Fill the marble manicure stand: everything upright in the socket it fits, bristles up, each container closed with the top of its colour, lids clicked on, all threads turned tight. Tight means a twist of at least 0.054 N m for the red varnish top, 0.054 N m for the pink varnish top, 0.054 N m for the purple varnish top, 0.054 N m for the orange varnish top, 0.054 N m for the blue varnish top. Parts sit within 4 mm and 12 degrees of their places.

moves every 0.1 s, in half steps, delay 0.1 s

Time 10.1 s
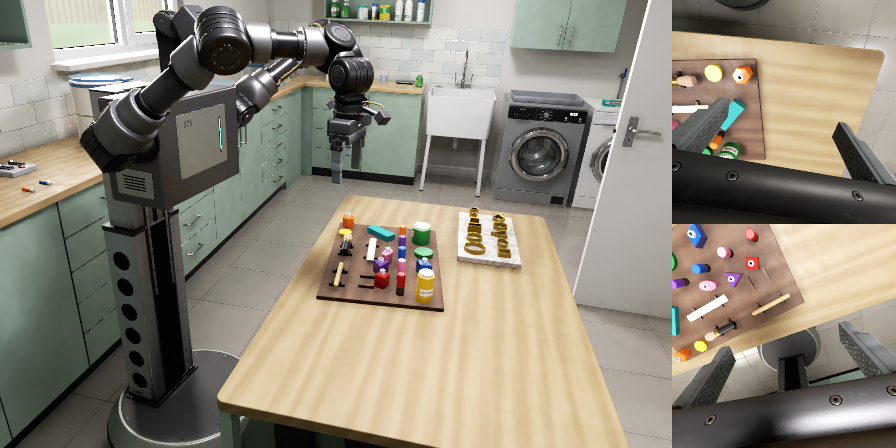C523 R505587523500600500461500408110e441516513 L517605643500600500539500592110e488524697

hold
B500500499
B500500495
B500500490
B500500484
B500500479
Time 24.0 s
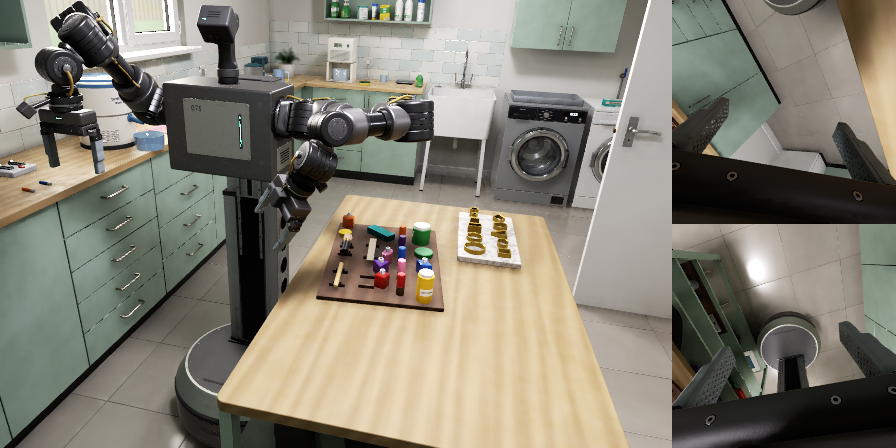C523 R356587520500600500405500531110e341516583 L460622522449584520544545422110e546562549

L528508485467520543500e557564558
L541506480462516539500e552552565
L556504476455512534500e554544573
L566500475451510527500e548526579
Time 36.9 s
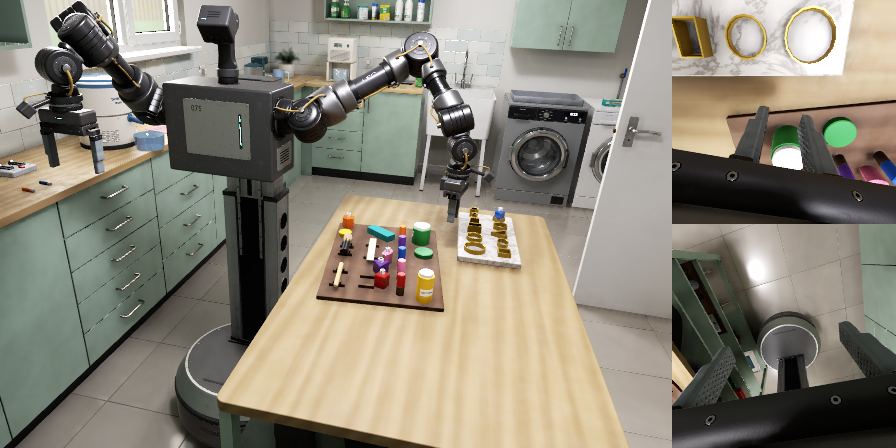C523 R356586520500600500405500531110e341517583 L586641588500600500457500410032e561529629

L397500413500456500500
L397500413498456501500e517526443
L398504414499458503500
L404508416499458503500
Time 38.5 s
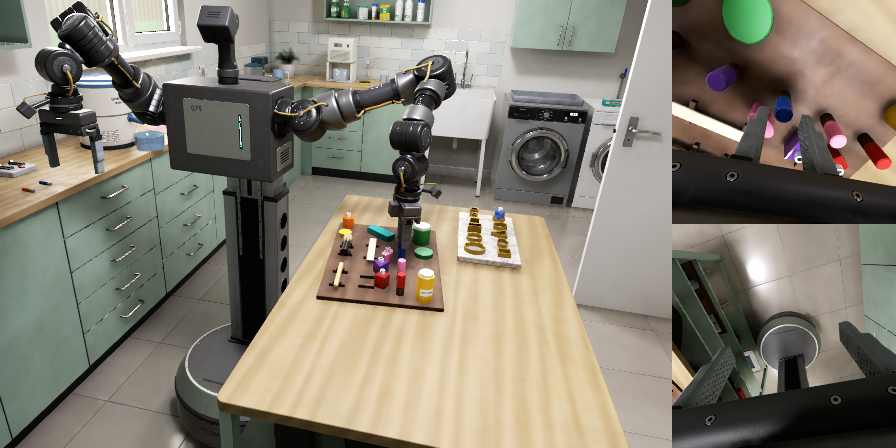C523 R356587520500600500405500531110e341517583 L547646555500600500513500401032e567542602

L500532500
L500522500
L500512500
L500504500
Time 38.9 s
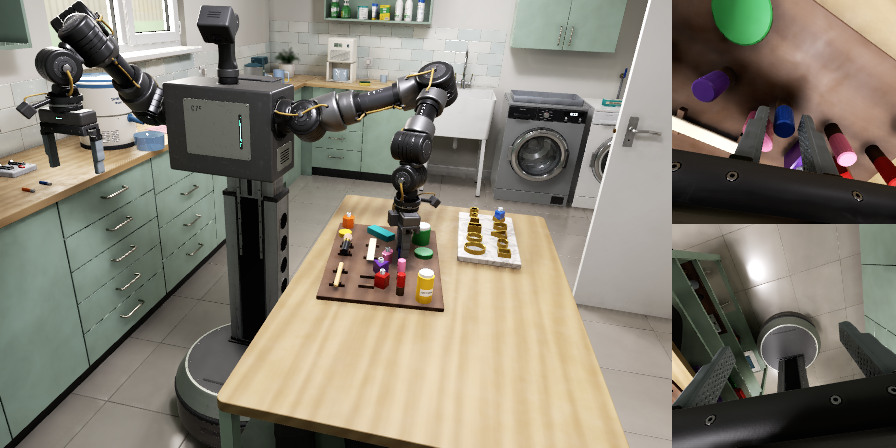C523 R356587520500600500405500531110e341517583 L547652555500600500513500401032e568546600

hold
hold
L498500501500500500468
hold
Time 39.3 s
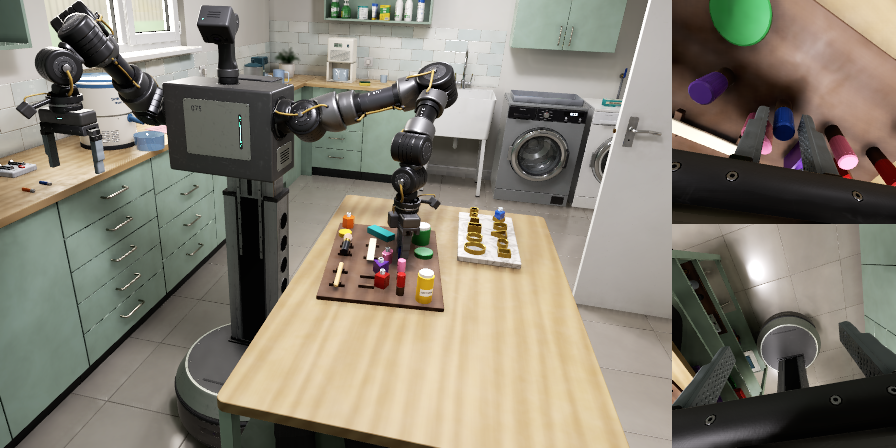C523 R356587520500600500405500531110e341517583 L547653555500600500514500401032e568546600

hold
hold
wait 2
L500486500
L501470502
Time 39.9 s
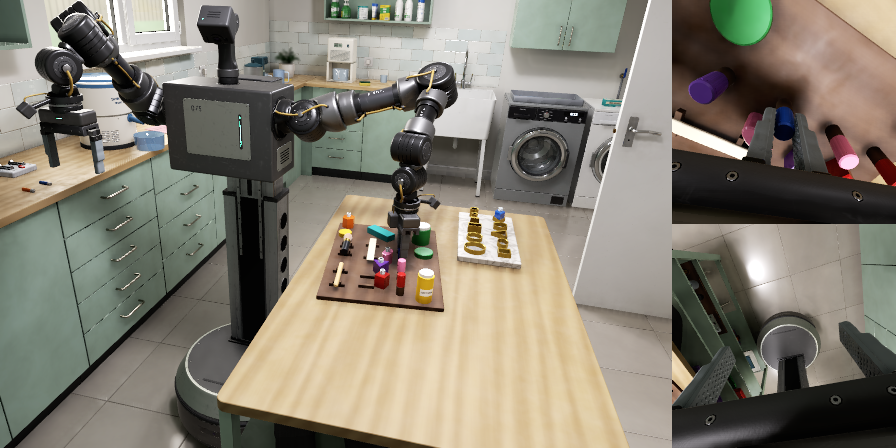C523 R356587520500600500405500531110e341517583 L547653555500600500513500401019e568546600

L505444504500496500500
L510428510500490500500
L531428527500472500500
L555442547500454500500
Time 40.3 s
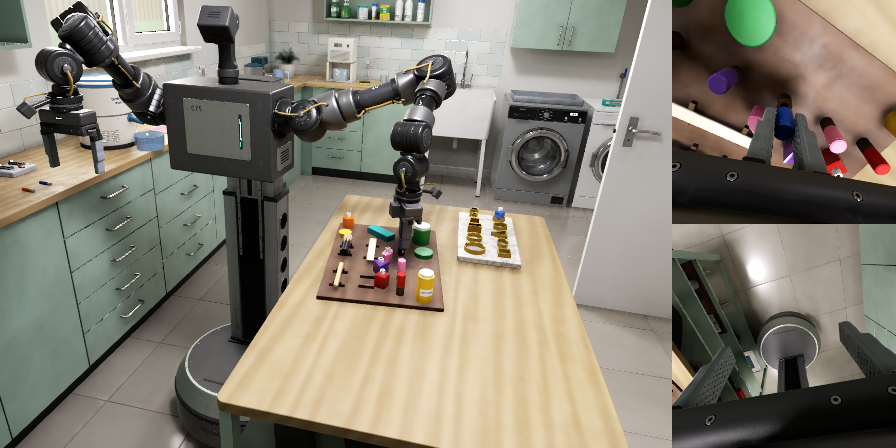C523 R356587520500600500405500531110e341517583 L548644556500600500516500401019e566540604

L581468569501432502500
L595488582501420502500
L604500589500414500500e492492584
L604500589502412499500e492500577
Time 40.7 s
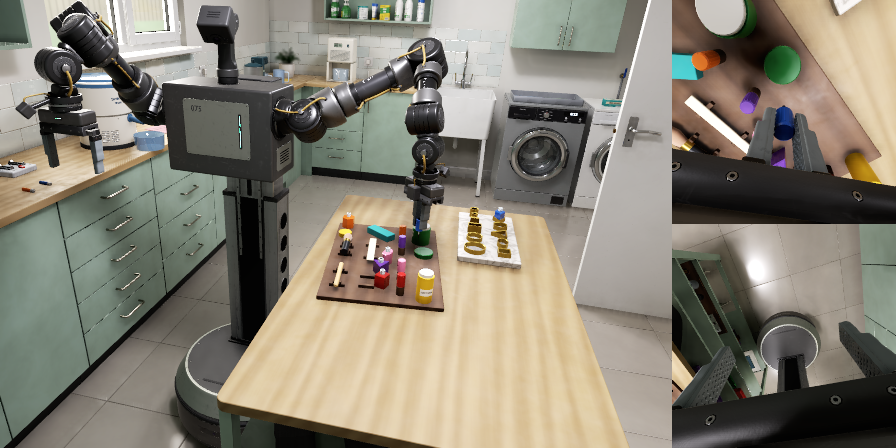C523 R356587520500600500405500531110e341517583 L562636568499600500555500416019e563532619

L602500590502412499500
L602498590502412499500
L604498589501414497500
L604498589500412500500
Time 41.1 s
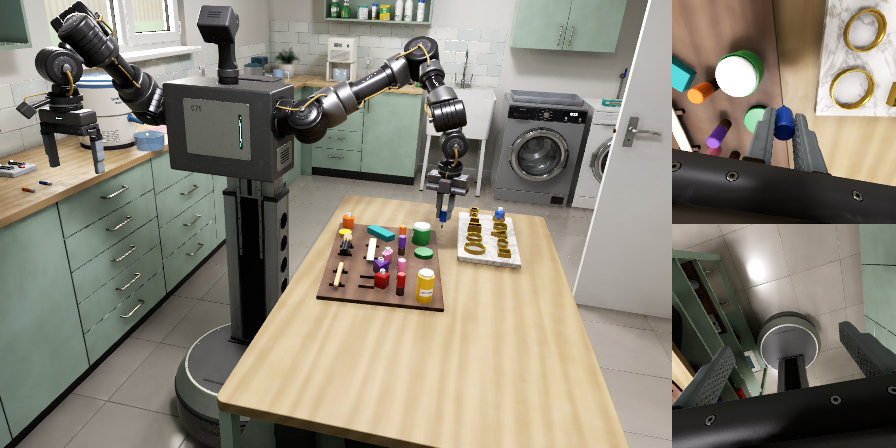C523 R356587520500600500405500531110e341517583 L582636585499600500592501462019e562532633

L603500587500414500500
L603500587502414499500
L604500589502412499500
L603500587502412499500
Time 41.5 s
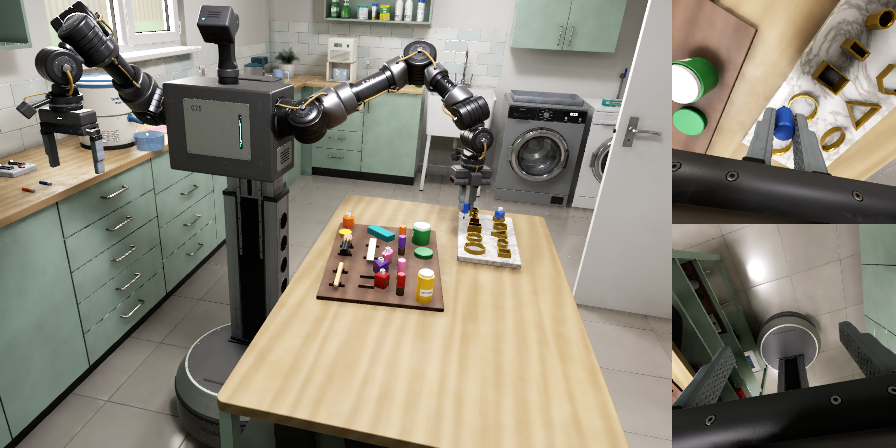C523 R356586520500600500405500531110e341517583 L602636603499600500598501520019e562536641

L603500587501414497500
L604500589502414499500
L600500587502414499500
L594502581502418499500e535568435
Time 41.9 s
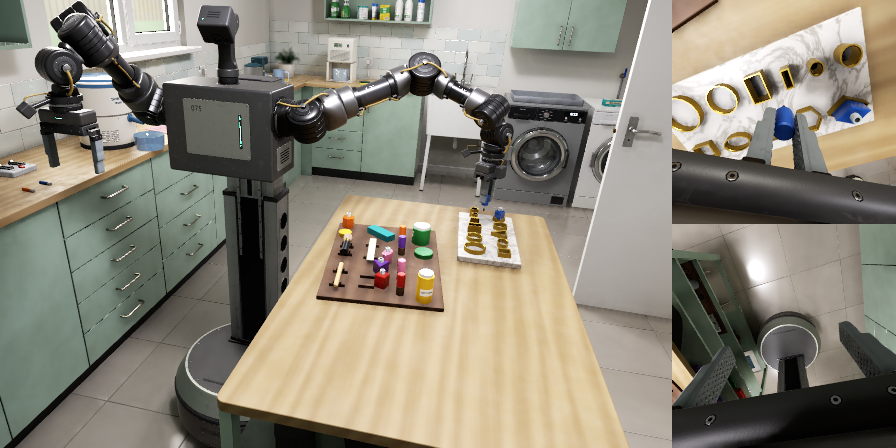C523 R356587520500600500405500531110e341517583 L623636621499600499569501572019e566545639

L577502565502434499500e532568433
L559500545502454499500
L533498523501474497500
L514498508
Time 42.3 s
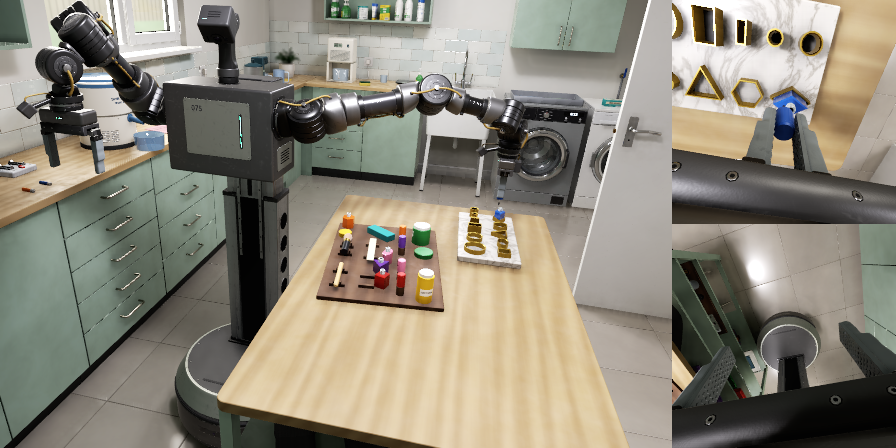C523 R356586520500600500405500531110e341516583 L638637634499600499529501596019e572558627

hold
hold
hold
L500504500
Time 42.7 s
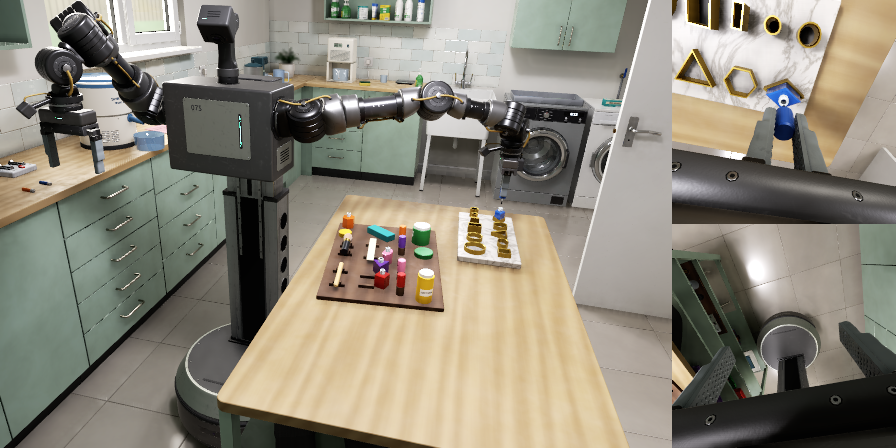C523 R356586520500600500405500531110e341516583 L640636635500600499525501597019e572561626

L500508500
L500514500
L499518498
L499524498
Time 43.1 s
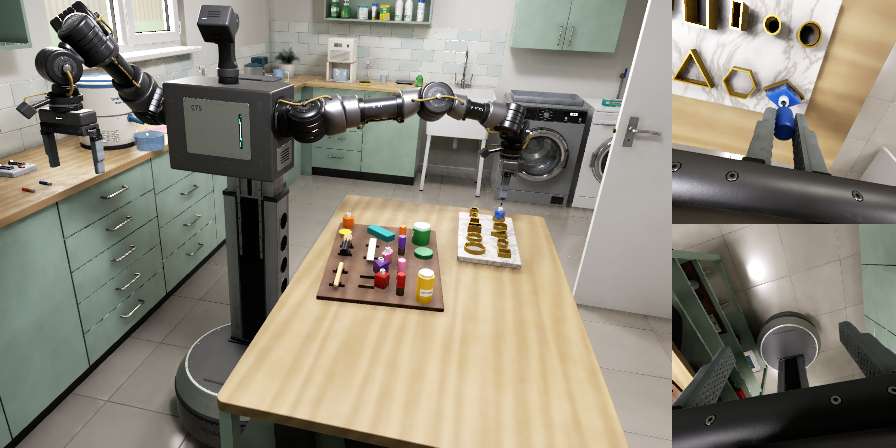C523 R356587520500600500405500531110e341516583 L640638635500600499525500597019e573561626

L499530498
L500532500
L500530500
L500520500
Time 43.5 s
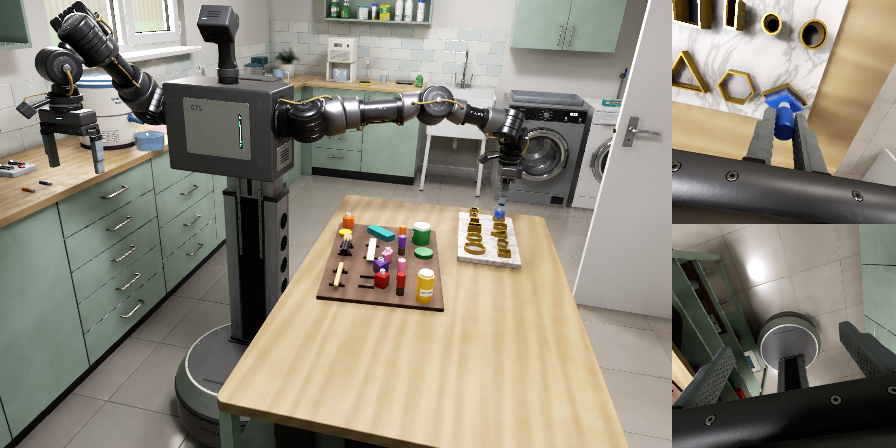C523 R356587520500600500405500531110e341516583 L640643635500600499525501597019e573565626

L498512501502508499500
L499504503502546499500
L499502503500590500500
L501502502501618502500
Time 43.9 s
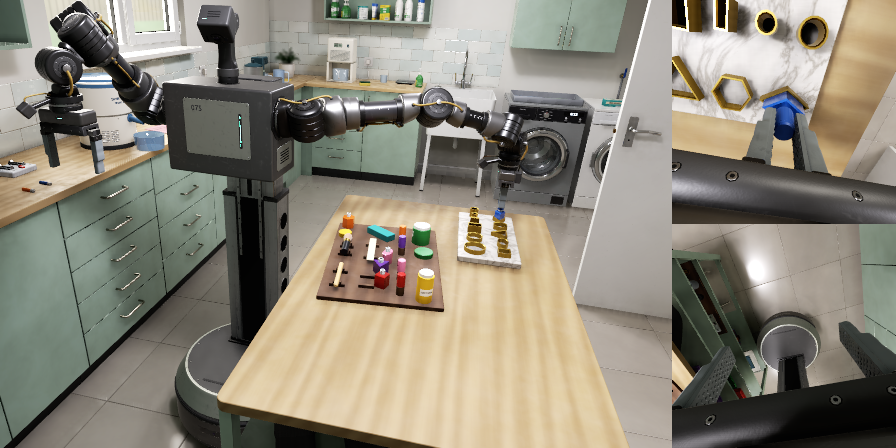C523 R356587520500600500405500531110e341516583 L640646635500600500529500596019e573565627

L500502500500624500500
L500502500500624500500
L500502500500624500500
L500502500500624500500
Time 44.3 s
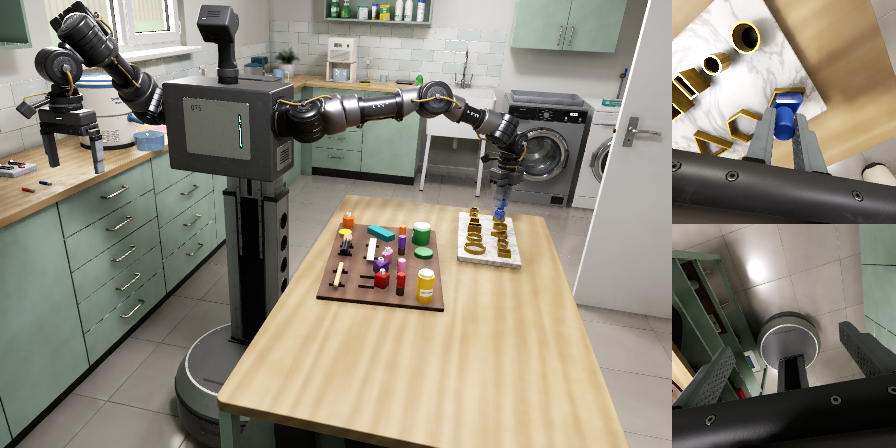C523 R356587520500600500405500531110e341516583 L640646635500600500592500539019e572560629

L500502500500624500500
L500502500500624500500
L500502500500622500500
L500502500500624500500e498500501
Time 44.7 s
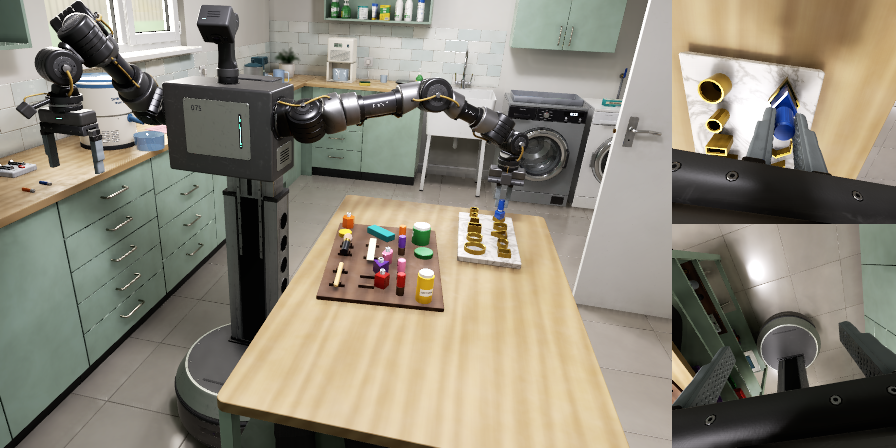C523 R356587520500600500405500531110e341516583 L640646635500600500590500456019e571557628

L500502500500624500500
L500502500500624500500
L500502500500624500500e500502500
L500502500500622500500
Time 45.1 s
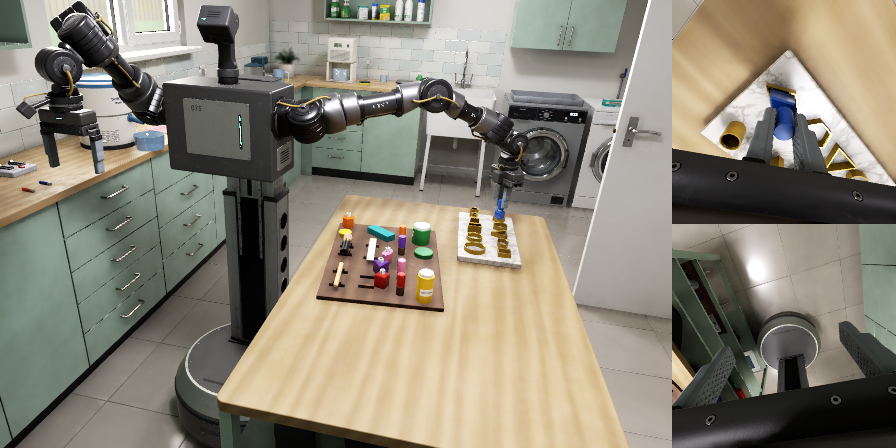C523 R356587520500600500405500531110e341517583 L640647635500600500527500404019e571556627

L500502500500624500500e499502503
L500502500500624500500
L499502498500624500500e500504504
L500502500500624500500
